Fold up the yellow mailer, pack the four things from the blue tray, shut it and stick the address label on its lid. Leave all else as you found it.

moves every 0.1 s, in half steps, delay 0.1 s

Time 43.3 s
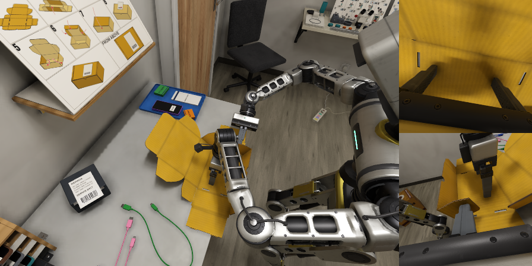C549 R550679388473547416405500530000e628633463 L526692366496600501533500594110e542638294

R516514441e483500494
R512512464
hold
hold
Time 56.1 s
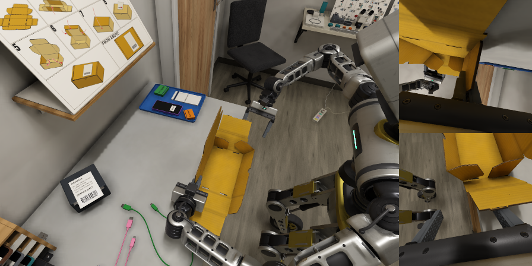C549 R567676405468581451407482531095e645617469 L509680352531533589406496534002e554654266

R484490446523526515500
R484504451526532518500
R483508453528534519500e407524474
R481508454527536520500e389540460
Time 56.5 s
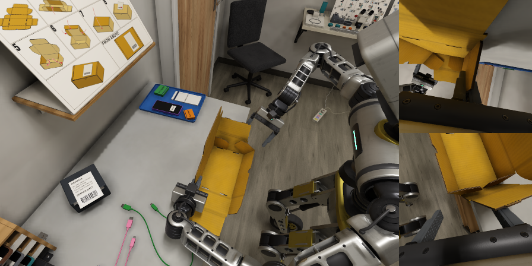C549 R564674394451583475417465544095e634615467 L509680352531533589406496534002e554654266

R476502458522532520500
R470500466516520515500
R460500478510506509500
R443500491503496503500
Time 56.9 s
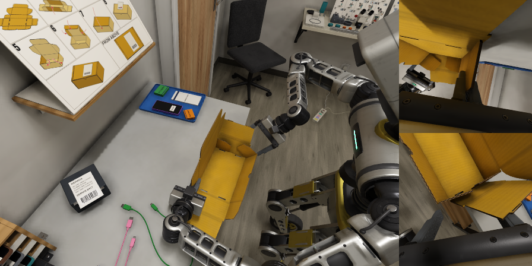C549 R560674388437577499436448557095e614623459 L507679349532532589406496535003e553653267

R435500496502490499500
R439500497
R450498484510496492500 L516518520497502503500
R459506464518504485500e416484439
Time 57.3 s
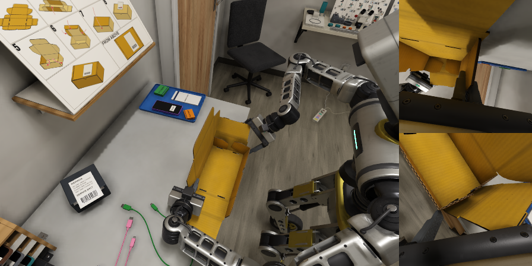C549 R550673390435576499437447557095e612623457 L505679348528533590405497531003e553653266

R468522448527512475500 L526520524
R477532460534520470500
R488530466528512471500
R497524480515498467500
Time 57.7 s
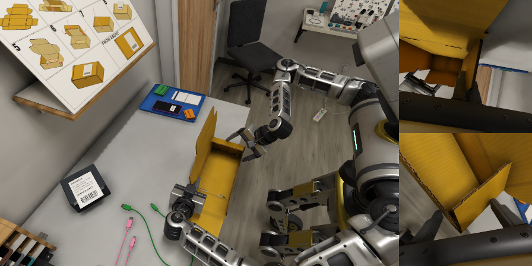C549 R545678381450584521434447554096e593621441 L507680350529536588406496533003e553653266

R509510495499476458500
R517492505487456447500
R515486512483440449500
R509490520488426462500
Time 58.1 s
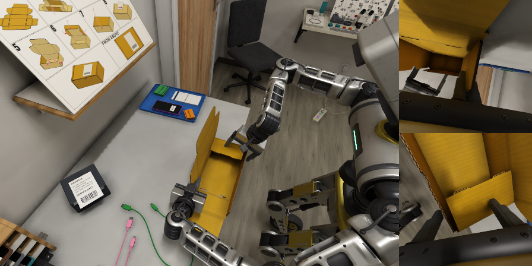C549 R547677380475596512411472537095e590619438 L508680351530536588406496533002e553653266

R503494526495418476500
R499498532500414487500
R493504532496414495500
R488508530492414503500
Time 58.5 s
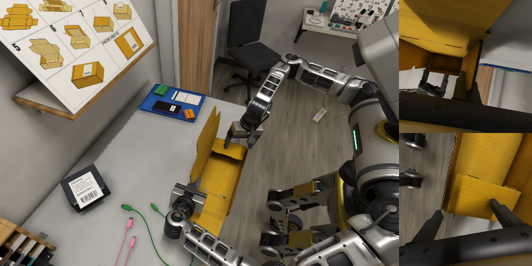C549 R547676386487599498403487478095e596617445 L508680351531536588406496534002e553653266

R480512527486416509500
R473518520480418516500
R470520517477418519500
R470520517476420522500
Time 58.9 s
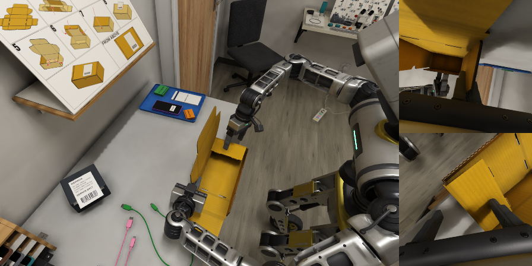C549 R543678391485596477437473427095e603620451 L508680351530535588406496534002e553653266

R478516515481440518500
R488510509492472507500
hold
R500506504502500499500
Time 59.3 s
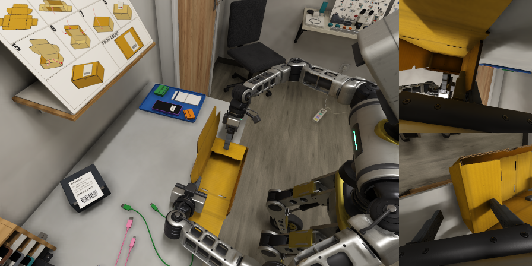C549 R539680393486591461470459414095e607626453 L508680351530535588406496534002e553653266

hold
hold
R497500491494502507460
R492498477488504515460
R491502480493504515473
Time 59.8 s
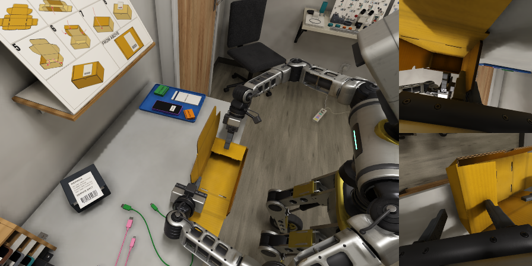C549 R538679390482589458472455416062e607626454 L508680351531535588406496534002e553653266

R491508486502504512500
R491518493521504511500
R489526498536506512500
R485528501543508514500
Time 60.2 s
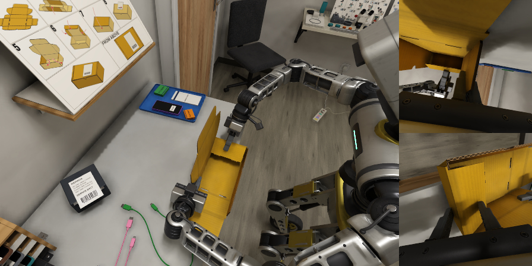C549 R537680388472590466474459412051e608627454 L508680351531535589406496534002e553653266

R485526506544510516500
R483524506542512516500
R483522506541514519500
R483520506538514522500
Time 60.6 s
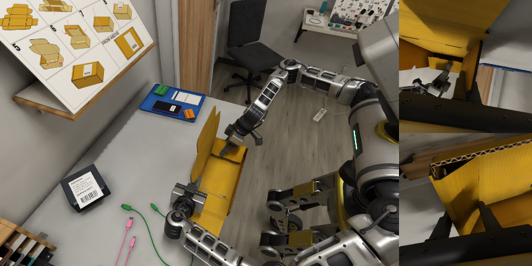C549 R533685388459591499470486406051e599624447 L508680351531535589406496534002e553653266

R483518506534512524500
R489512504521506516500
hold
R498502501500500500497
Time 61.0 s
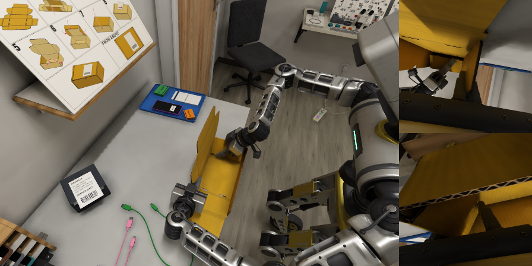C549 R531688389447583520465500406051e593626440 L508680351530535589406496534002e553653266

R500502500500500500496
hold
hold
R504498516500500500490
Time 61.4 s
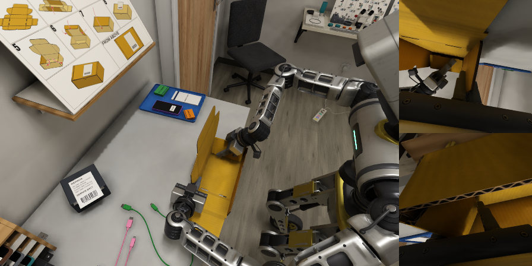C549 R531688389447583520465500406048e593626441 L508680351530534589406496534002e553653266

R507494530501500502490
R503496525503502501490
R500498511503502501462
hold
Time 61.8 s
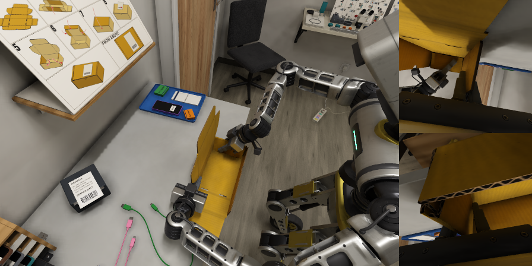C549 R532687394447582520465500406015e596625444 L508680351530534589406496534002e553654266

hold
R499510496500500500497
R499520496
R499528496
